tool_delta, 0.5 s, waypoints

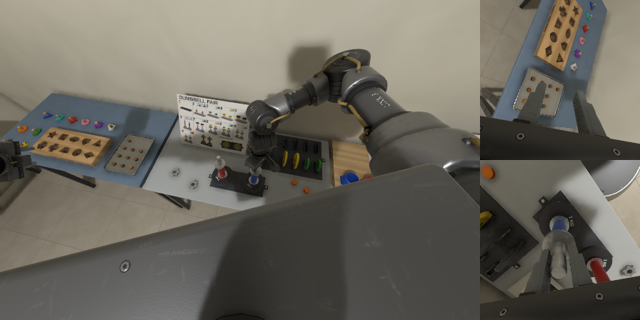R 71 630 301, 0 100 0, -64 0 -76, 24. L -708 467 264, -43 71 56, 6 -60 80, 40. Base. Head -14 62. Camera 861, 0 88 47, 100 0 0

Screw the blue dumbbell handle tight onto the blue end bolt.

R500500502500500500540 L500500501 B500500500
